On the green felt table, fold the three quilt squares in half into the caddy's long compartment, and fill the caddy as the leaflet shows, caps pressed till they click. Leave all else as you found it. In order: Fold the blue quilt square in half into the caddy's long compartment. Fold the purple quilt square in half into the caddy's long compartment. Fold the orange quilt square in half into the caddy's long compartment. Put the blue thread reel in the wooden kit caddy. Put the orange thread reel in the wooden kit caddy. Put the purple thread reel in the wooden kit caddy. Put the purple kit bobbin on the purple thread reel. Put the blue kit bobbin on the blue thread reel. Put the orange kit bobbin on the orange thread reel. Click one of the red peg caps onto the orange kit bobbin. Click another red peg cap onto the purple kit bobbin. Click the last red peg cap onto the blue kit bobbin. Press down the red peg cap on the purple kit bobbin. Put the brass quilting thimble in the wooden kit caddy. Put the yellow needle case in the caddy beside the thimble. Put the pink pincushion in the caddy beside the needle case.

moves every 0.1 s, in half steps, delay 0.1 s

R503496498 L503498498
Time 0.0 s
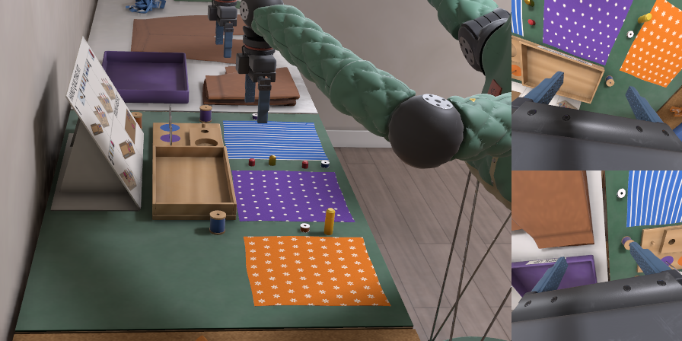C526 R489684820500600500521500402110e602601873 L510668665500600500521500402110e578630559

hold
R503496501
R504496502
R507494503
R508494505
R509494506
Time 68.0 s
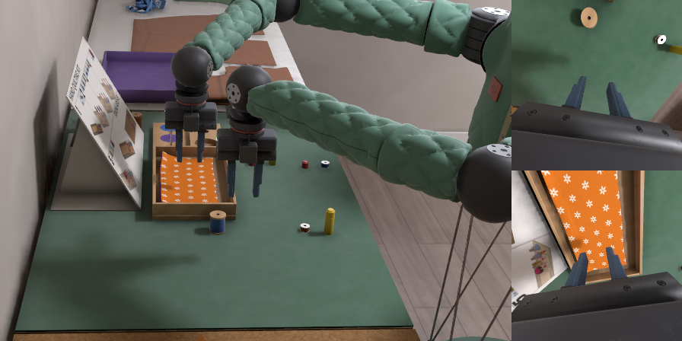C526 R476704677500600500600500510036e528637794 L507693616500600500599500510040e601638534

R521502459 L556486442500500500503e553498465
R521502461 L555486445
R522500460500500500505e491506456 L555486445500500500503
R522500460e491504451 L556488442
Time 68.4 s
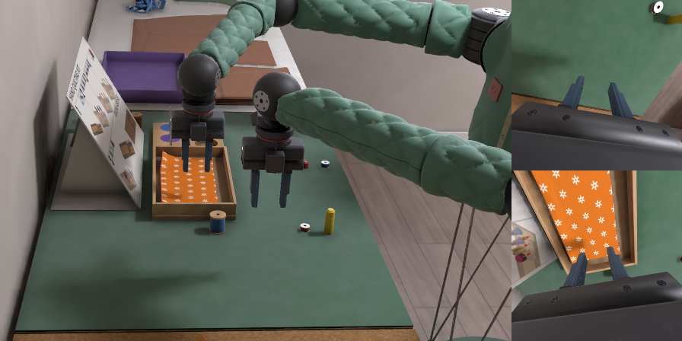C526 R480705667500600500600500510041e526638787 L519690602499600500599501510046e616637524

R522502460 L556486442499500498503
R521504461 L554486443
R520502460498500501505 L554486443499500498503
R521502459 L556486442
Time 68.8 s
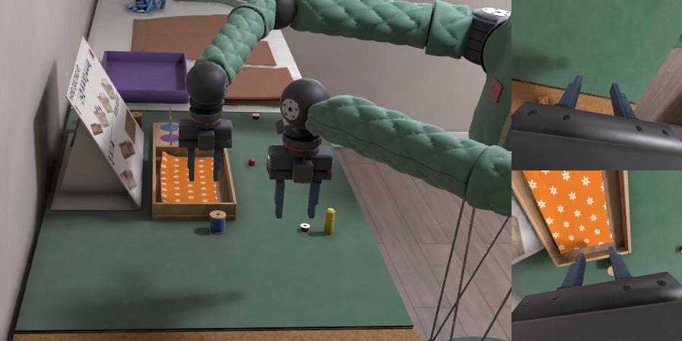C526 R485706658500600501600500510046e525638779 L530688589500600500599500510052e631638516

R522500460 L556486442500500500503e562504478
R522500460 L556486442e566500481
R521502461500500500504e497508453 L553488446
R519504467 L548488452
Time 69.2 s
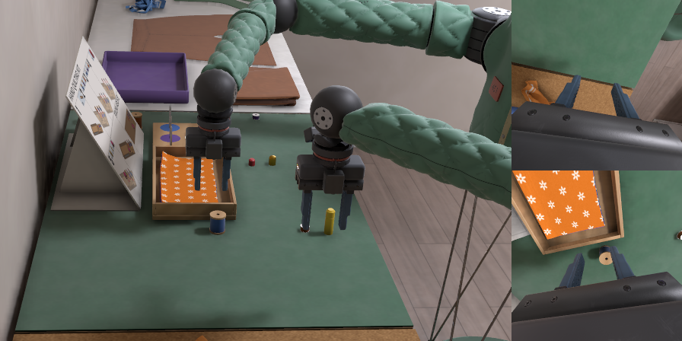C526 R489707649500600500600500510050e524639772 L542686576500600500599500510055e648638510

R516496469 L541484456500500500504
R516504473 L540492461
R512500481 L530492472
R507498489 L522492482
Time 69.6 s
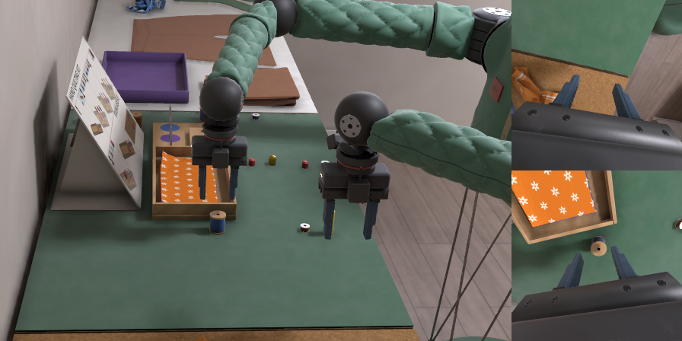C526 R492708642500600501600500510050e523639765 L551684566500600500599500510059e661639507

R506498494 L512494493
hold
R501496502 L501496502
hold
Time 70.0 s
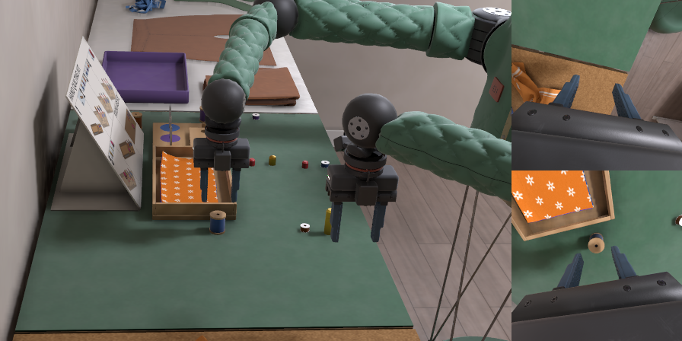C526 R493708640500600500600500510050e523639763 L553684564500600500599500510059e665639507

hold
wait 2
R501498506 L501496506
hold
L500496504
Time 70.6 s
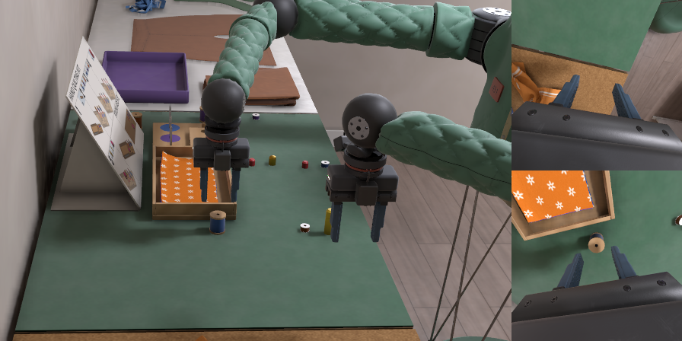C526 R493708641500600500600500510050e523639764 L553684564500600500599500510059e665639507

hold
hold
R501504502
R501514502
R502524503
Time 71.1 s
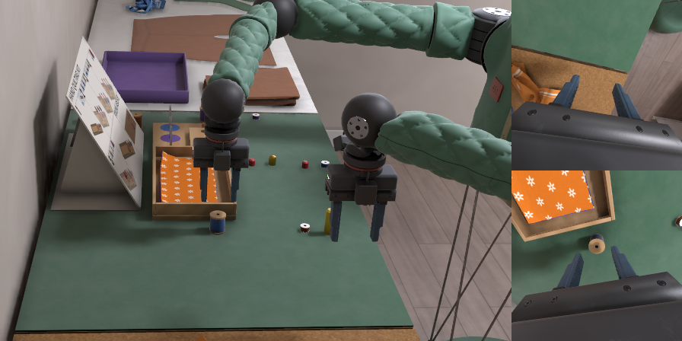C526 R493708641500600500600500510050e523640764 L553684564500600500599500510059e665639507

R501530502
R501536502e499522484
R503538501
R503534501
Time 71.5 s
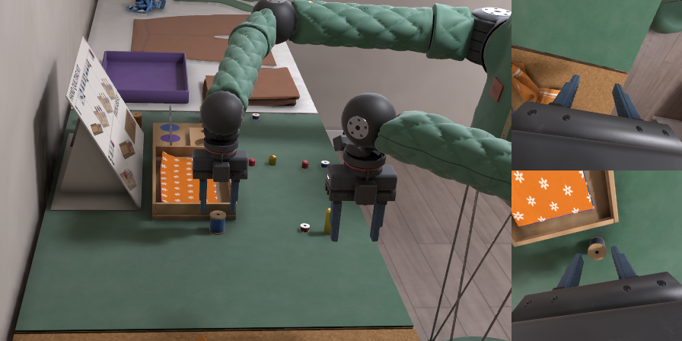C526 R493716641500600500600500510050e523643763 L552684564500600500599500510059e665639507

R502528503
R499518503
R501514502
hold
